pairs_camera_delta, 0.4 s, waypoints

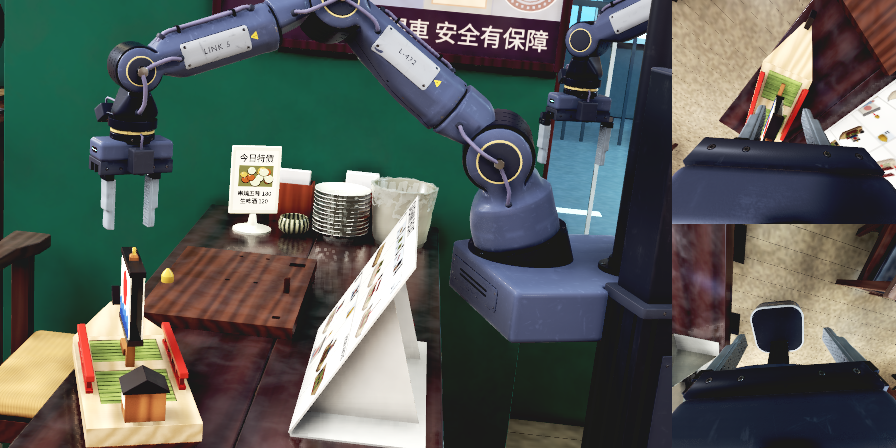R 447 -126 2062, -8 96 26, 97 1 26, 110. L -304 -7 1594, -9 96 26, 84 -7 54, 51. Base. Camera 1433, 8 -96 -26

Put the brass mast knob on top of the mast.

R: position x=+0 y=+0 z=+0 rotation rx=+0.0 ry=+0.0 rz=+0.1 | L: position x=-17 y=+1 z=+119 rotation rx=+2.2 ry=-25.3 rz=-7.0 | base forward=+0 left=+0 turn_left=+0.0
